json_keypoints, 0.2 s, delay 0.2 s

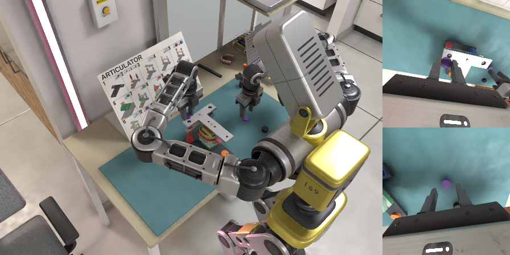R 368 -169 61, -1 0 -100, -1 -100 0, 44. L 439 100 189, 0 0 -100, 0 -100 0, 24. Base. Camera -203 657 1138, 48 -43 -77, -67 -74 -1
{"right": {"points": [368.9, -168.3, 180.9, 368.6, -136.5, 60.8, 368.0, -201.0, 61.0]}, "left": {"points": [439.2, 100.1, 308.8, 439.1, 78.0, 188.7, 439.2, 122.5, 188.8]}, "base": [0.0, 0.0, 0.000]}

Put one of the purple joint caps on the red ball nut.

{"right": {"points": [368.9, -168.3, 180.6, 368.5, -136.5, 60.5, 367.9, -201.0, 60.7]}, "left": {"points": [440.6, 90.8, 304.5, 440.6, 80.7, 184.5, 440.6, 100.7, 184.5]}}
